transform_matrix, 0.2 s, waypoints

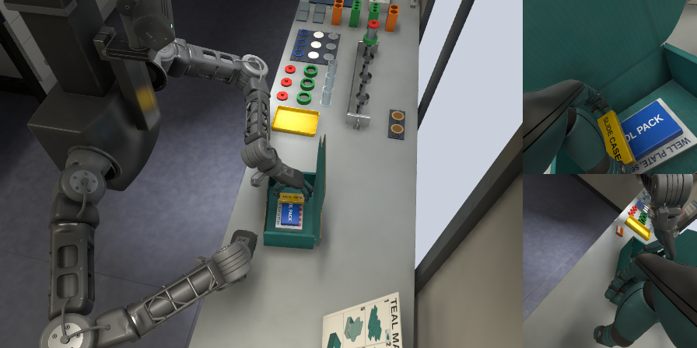R 399 -212 125, 0 -1 -100, -1 100 -1, 42, tips 15 19 124, 21 75 126, 4 76 125, -13 76 122. L 499 46 66, 1 -1 -100, -99 -11 -1, 77, tips 15 -4 124, 23 -96 125, 6 -97 125, -11 -43 56. Base. Camera 577 -661 1178, -14 57 -81, 98 21 -2
right matrix: -1.000 -0.010 -0.003 0.399 -0.010 1.000 -0.008 -0.212 0.003 -0.008 -1.000 0.125; gripper: 0.042; thumb: 0.015 0.019 0.124; index: 0.021 0.075 0.126; middle: 0.004 0.076 0.125; ring: -0.013 0.076 0.122
left matrix: 0.111 -0.994 0.010 0.499 -0.994 -0.111 -0.009 0.046 0.010 -0.009 -1.000 0.066; gripper: 0.077; thumb: 0.015 -0.004 0.124; index: 0.023 -0.096 0.125; middle: 0.006 -0.097 0.125; ring: -0.011 -0.043 0.056
base: 0.000 0.000 0.000

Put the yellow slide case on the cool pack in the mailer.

right matrix: -1.000 -0.009 0.006 0.399 -0.009 1.000 -0.007 -0.211 -0.006 -0.007 -1.000 0.125; thumb: 0.015 0.018 0.125; index: 0.021 0.075 0.125; ring: -0.013 0.077 0.122
left matrix: 0.111 -0.994 0.012 0.499 -0.994 -0.111 -0.010 0.046 0.011 -0.011 -1.000 0.057; gripper: 0.063; thumb: 0.016 -0.028 0.123; index: 0.023 -0.085 0.126; middle: 0.006 -0.085 0.125
base: 0.000 0.000 -0.001
